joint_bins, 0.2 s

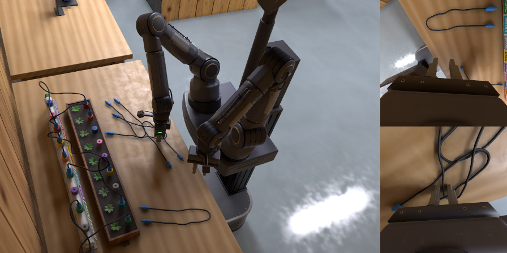R joints -6 47 24 126 114 -40 108, 322 -59 13, 0 0 -100, -38 -92 0, 18. L joints 84 -22 70 129 2 53 -137, 291 258 181, 0 0 -100, 86 -52 0, 28. Torso joints 501. Base. Camera 767 863 1326, -35 -54 -76, -90 41 13

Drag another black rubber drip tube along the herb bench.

128 128 128 128 128 128 128 13 128 128 128 128 128 128 128 66 128 128 128 128
